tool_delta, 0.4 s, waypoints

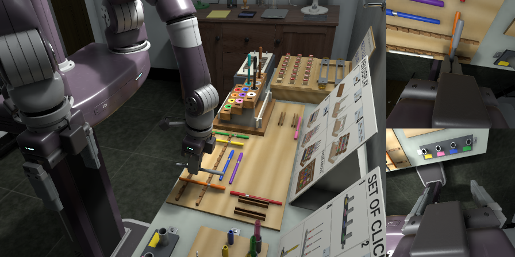R -235 365 400, 0 100 0, -35 0 -94, 94. L -41 582 664, -15 99 5, -37 -1 -93, 8. Base. Camera 1459, -4 56 83, 100 8 0

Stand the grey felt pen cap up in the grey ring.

R500499500500500500500 L481344447495518467492 B500500500
